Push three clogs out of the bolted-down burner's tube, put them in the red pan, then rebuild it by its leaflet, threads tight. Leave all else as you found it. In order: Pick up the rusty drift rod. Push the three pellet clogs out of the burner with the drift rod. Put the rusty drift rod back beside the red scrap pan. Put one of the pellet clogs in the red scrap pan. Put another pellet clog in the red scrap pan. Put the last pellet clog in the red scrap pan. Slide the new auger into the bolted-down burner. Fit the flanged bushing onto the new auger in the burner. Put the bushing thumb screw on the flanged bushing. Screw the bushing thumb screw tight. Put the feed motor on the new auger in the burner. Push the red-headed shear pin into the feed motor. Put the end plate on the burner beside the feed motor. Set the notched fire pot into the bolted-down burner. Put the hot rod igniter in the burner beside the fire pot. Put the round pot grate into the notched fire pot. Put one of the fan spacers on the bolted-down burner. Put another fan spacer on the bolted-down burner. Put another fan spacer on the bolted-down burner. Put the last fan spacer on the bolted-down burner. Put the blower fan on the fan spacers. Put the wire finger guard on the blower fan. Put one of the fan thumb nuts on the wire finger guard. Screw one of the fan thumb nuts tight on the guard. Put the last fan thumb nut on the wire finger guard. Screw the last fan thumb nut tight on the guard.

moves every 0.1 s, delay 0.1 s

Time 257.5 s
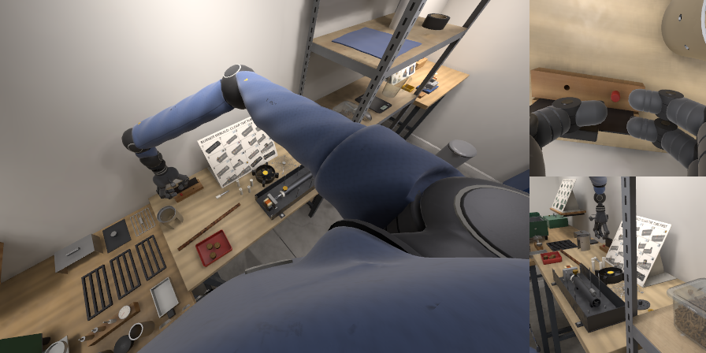C555 R387702368500600500425500434020t500478659i515520660m485521660e485571378 E476555

R500508499
R501516499
R501520499e495513495
R500520499e494513494
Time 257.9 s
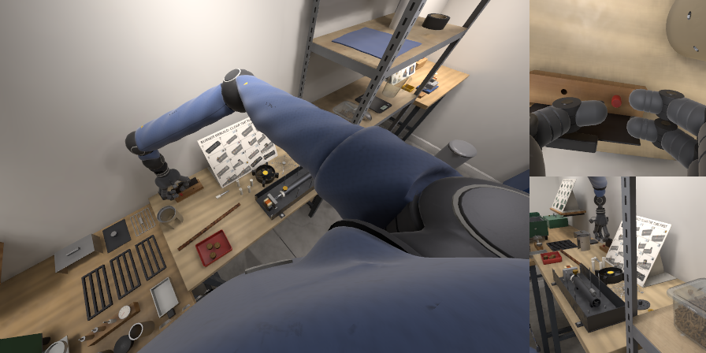C555 R387708368500600500425500434020t500478659i515520660m485521660e484574377 E476555

R500518499e497513495
R501515499e497512496
R500508499
hold
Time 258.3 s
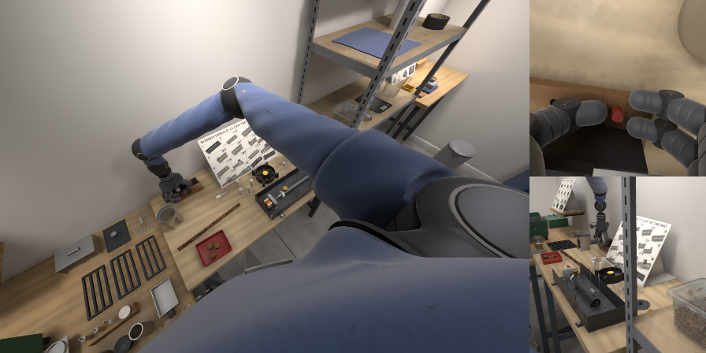C555 R387714368500600500425500434020t500478659i515520660m485521660e483578376 E476555

hold
hold
R500499498
R500501498500501500500
R500502499
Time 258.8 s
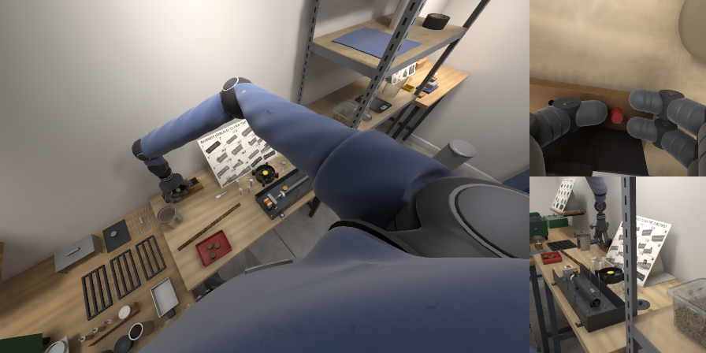C555 R387715368500600500425500434020t500478659i515520660m485521660e483578376 E476555

R499502499
R499502499
R500499499
hold
hold
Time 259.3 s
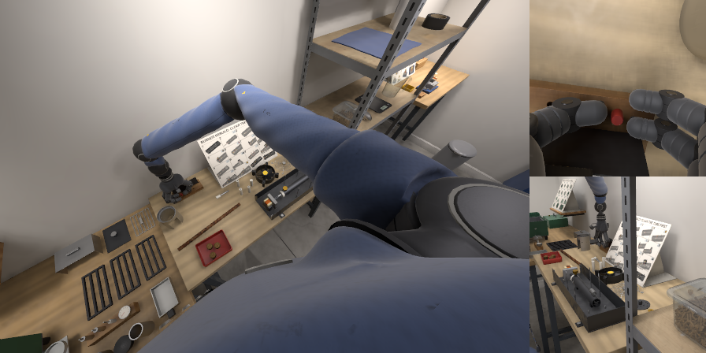C555 R387715368500600500425500434020t500478659i515520660m485520660e483579376 E476555

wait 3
R500499498
Rt500504500i500496500m500496500
Rt500505500i500495500m500495500
Rt500505500m500495500
Rt500504500i500495500m500495500
